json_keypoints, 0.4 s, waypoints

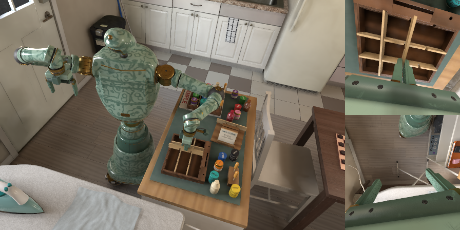R 332 -245 337, 0 0 -100, 0 100 0, 110. L 407 407 105, 2 -1 -100, 99 -15 2, 4. Base. Camera 1227 353 1149, -71 -3 -70, -11 99 6
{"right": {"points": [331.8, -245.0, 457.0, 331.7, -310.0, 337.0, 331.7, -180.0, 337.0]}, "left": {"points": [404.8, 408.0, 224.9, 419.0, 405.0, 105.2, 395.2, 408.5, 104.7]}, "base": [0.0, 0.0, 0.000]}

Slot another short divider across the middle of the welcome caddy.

{"right": {"points": [330.6, -244.7, 456.7, 330.5, -309.7, 336.7, 330.6, -179.7, 336.7]}, "left": {"points": [405.7, 407.2, 216.6, 418.7, 404.4, 96.9, 398.8, 407.4, 96.4]}, "base": [-0.1, -0.1, 0.000]}
